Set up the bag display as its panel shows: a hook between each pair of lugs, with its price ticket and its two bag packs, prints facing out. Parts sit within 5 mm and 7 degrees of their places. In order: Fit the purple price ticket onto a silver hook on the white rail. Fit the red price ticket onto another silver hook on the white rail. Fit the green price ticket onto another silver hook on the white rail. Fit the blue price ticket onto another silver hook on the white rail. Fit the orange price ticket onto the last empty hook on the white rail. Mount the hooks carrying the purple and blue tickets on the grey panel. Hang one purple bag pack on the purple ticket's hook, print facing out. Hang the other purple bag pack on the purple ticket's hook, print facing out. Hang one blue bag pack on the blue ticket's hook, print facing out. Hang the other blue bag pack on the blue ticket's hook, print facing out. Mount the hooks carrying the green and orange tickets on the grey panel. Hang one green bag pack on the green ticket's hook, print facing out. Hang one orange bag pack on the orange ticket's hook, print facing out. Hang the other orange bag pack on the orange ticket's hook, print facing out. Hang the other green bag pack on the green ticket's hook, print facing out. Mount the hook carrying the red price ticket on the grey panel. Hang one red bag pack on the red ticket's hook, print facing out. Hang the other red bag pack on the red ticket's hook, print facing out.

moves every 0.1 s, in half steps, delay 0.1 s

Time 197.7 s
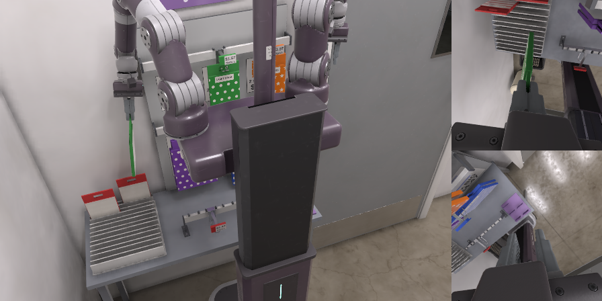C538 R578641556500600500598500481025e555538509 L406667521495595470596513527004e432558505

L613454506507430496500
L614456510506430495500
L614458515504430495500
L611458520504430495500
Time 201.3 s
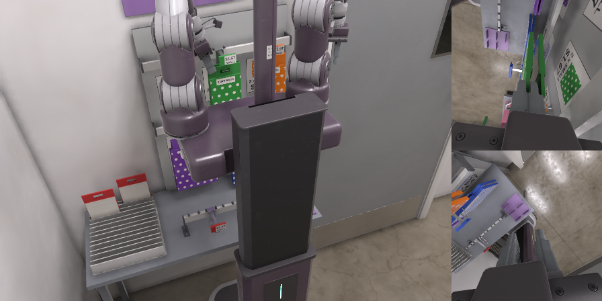C538 R578641556500600500598500481025e555538509 L475644555529595511466499594004e459543496

hold
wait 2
L499498498500500500510
L499498498500500500506
hold
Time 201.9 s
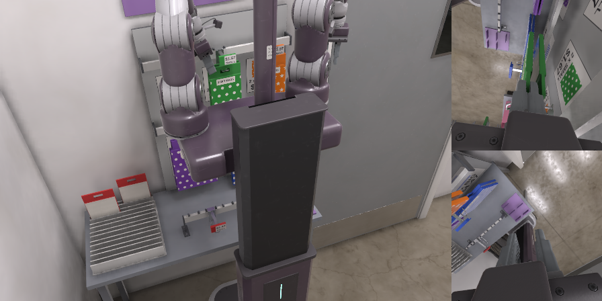C538 R578641556500600500598500481025e555538509 L475644555529595511466499594014e459543496

hold
L501494498
L499484498
L498474499
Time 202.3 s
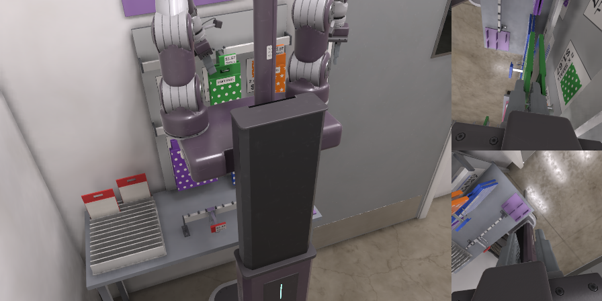C538 R578641556500600500598500481025e555538509 L475643555529595511466499594010e459543496

L498472501
L496478505500502500500
L495486511498504499500
L496494513498504499527
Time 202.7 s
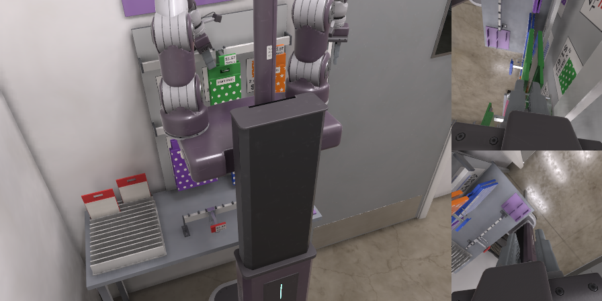C538 R578641556500600500598500481025e555538509 L475638555529595511467499594010e459542494

L498498508
hold
hold
L499504496
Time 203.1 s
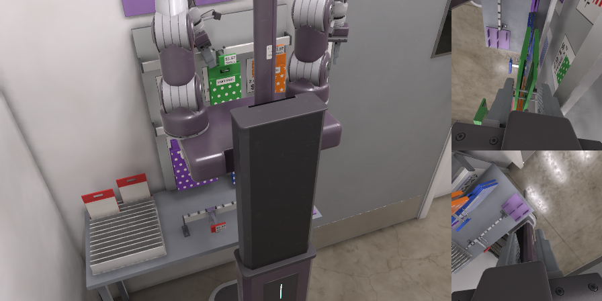C538 R578641556500600500598500481025e555538509 L475638558530595510468500595037e459542495

L499514496
L499522498
L498524501
L498518501
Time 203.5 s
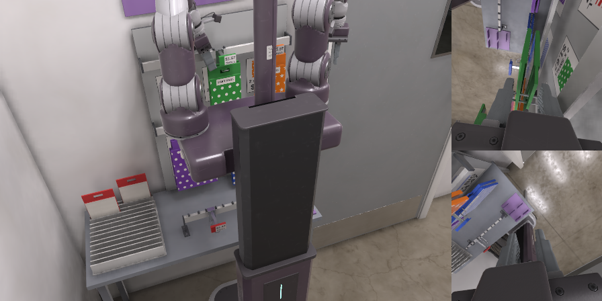C538 R578641556500600500598500481025e555538509 L475641557529595510468500595037e459543498

hold
hold
hold
L499498498500500500478
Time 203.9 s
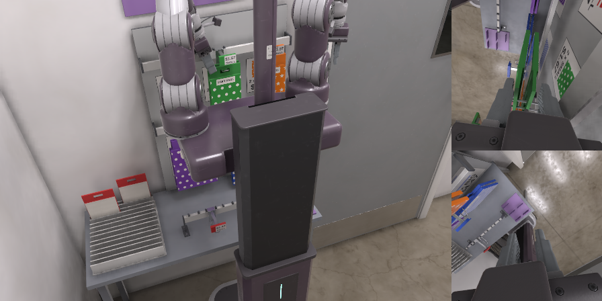C538 R578641556500600500598500481025e555538509 L474643558530595510468500595037e459544498

hold
hold
hold
L497492497500500500513
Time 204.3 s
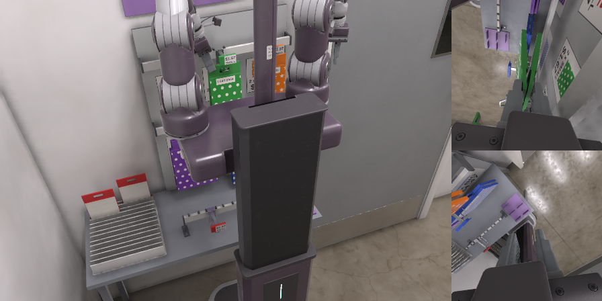C538 R578641556500600500598500481025e555538509 L474643558529595510468500595015e459544499

L493480496
L488470490
L487464481
L487470467
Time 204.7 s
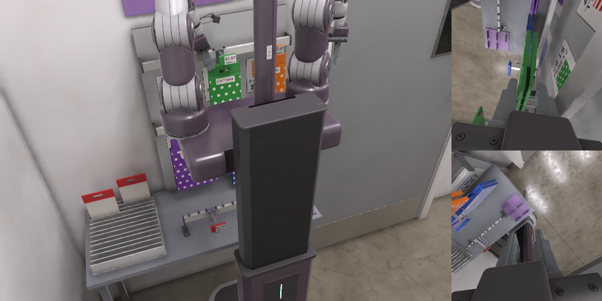C538 R578641556500600500598500481025e555538509 L473639557530595510468500595028e459543496

L488482449
L489492424
L489494403500502500500
Re500502500 L490496393e506478414
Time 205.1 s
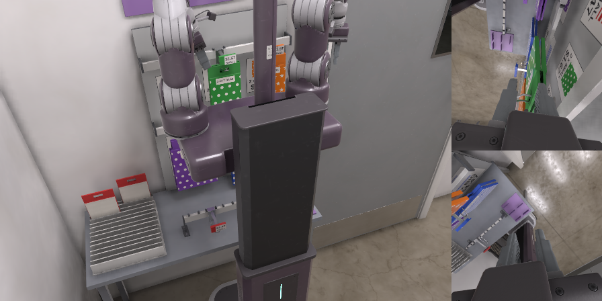C538 R578641556500600500598500481025e555538509 L471635547530595510468500595028e458539486

L490496393e511484414
L490496412e512492424
L493498440e509500446
L497500468e506500473
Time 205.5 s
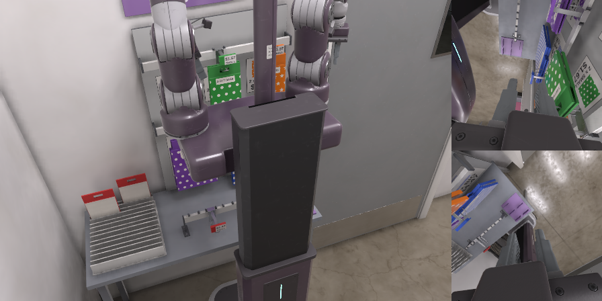C538 R578641556500600500598500481025e555538509 L468634525530595511469499595028e461536465

L500500487e502500492
L499500498e500500500
Le499500502
hold
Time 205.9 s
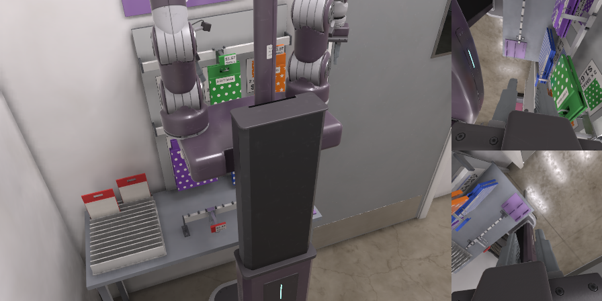C538 R578641556500600500598500481025e555538509 L468634523530595510469500595028e461536464

B498500500
B491500500
B481499500
B471498499
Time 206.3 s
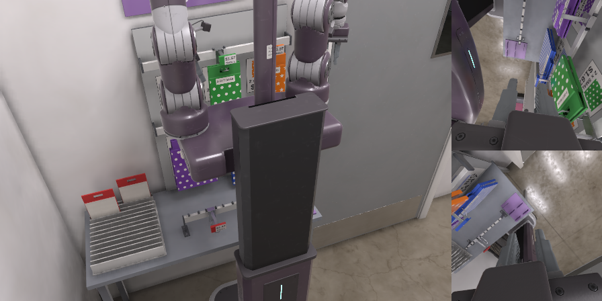C538 R579641556500600500598500481025e555538508 L468634522530595509469500595028e461536463

B463498499
B455498499
B447498500
B441497499
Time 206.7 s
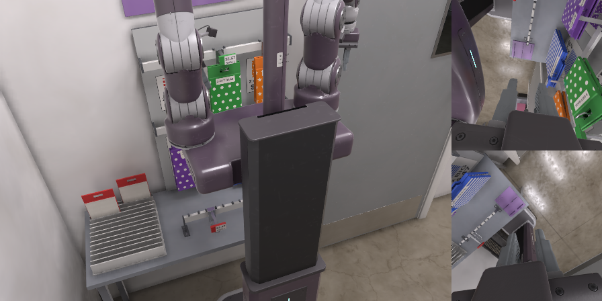C538 R586641538500600500598500481025e563538488 L475634505530595510469500595028e469536443

B437497499
B433497499
B432497499
B432497499
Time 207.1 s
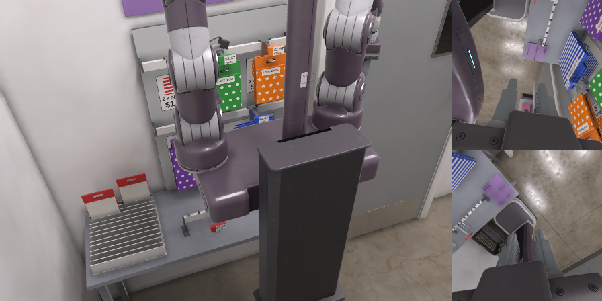C538 R596641513500600500598500481025e573538463 L485634480530595509469500595028e479536418

B434497499
B437497499
B441497499
B447497499
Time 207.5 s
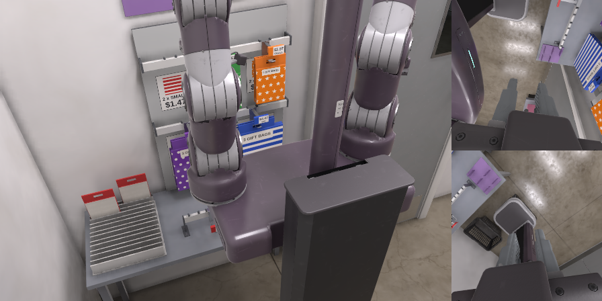C538 R605641489500600500598500480025e581538443 L494634456530595510470500595028e487536399

B454498499
B462498500
B471498500
B480499500
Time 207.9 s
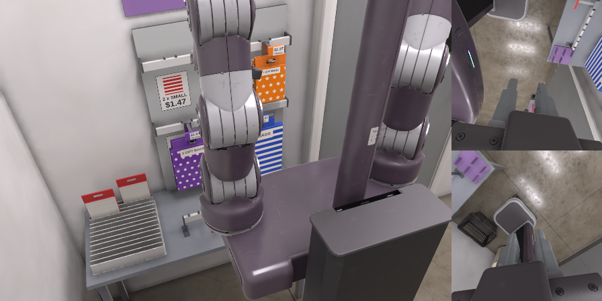C538 R613641469500600500598500480025e590538422 L502634436530595510470500595028e495536378

B490500500
hold
hold
hold
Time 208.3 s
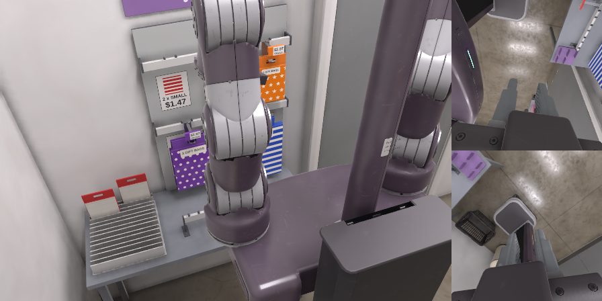C538 R614641466500600500598500480025e590538420 L503634433530595510470500595028e496536375

hold
hold
hold
R501504496 L501504496
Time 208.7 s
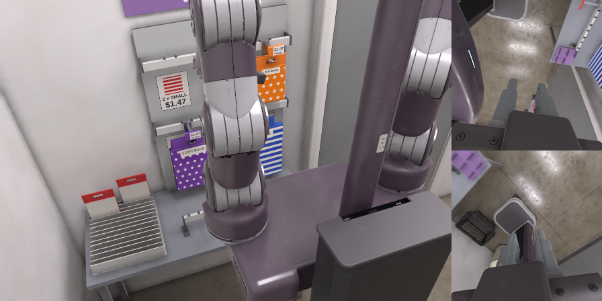C538 R614641466500600500598500480025e590538419 L503634434530595509470500595028e496536375

R498514499e500516500 L498514499e500516500
R498528501e499532498 L498528501e501532498
R498540501e500542500 L498542501e500542500
R500550500e502544507 L498552499e498542508
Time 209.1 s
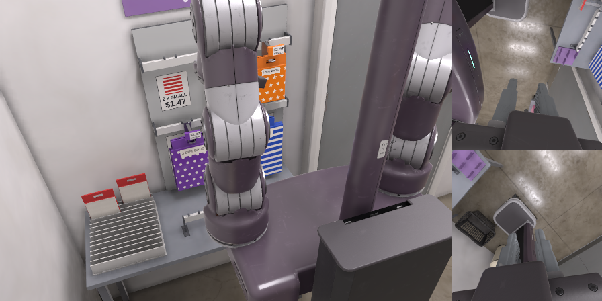C538 R614646466500600500598500480025e590543420 L503639434530595509470500595028e496542375

R500550500e502544507 L500550500e498542508
R498544499e501542502 L500542500e500542500
R499540498e500542500 L499540498e501542498
R499540498e500542500 L499540498e501542498
